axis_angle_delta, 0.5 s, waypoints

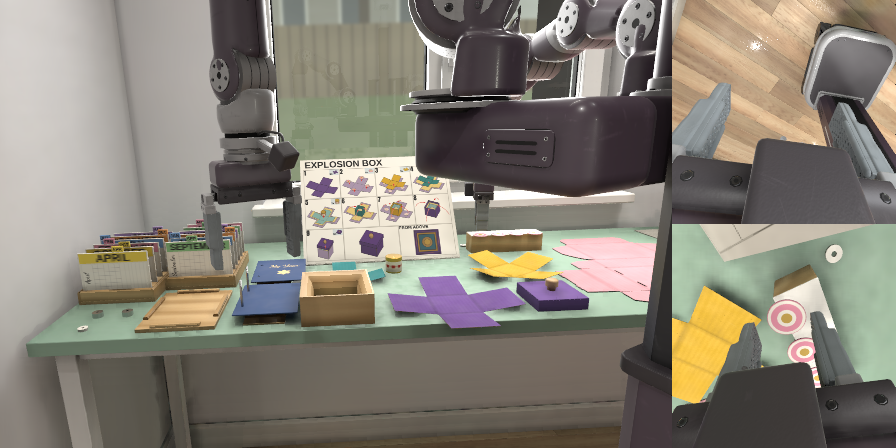R 557 -342 85, 0 -1 -100, 78 -63 1, 48. L 232 381 207, 0 0 -100, 0 -100 0, 94. Base. Camera -323 535 375, 87 -43 -23, -45 -89 -3

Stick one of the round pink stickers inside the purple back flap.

right position: 0.2 -0.1 -2.6; rotation: -0.59 -0.75 0.29 1.3
left position: 0.0 0.0 0.0
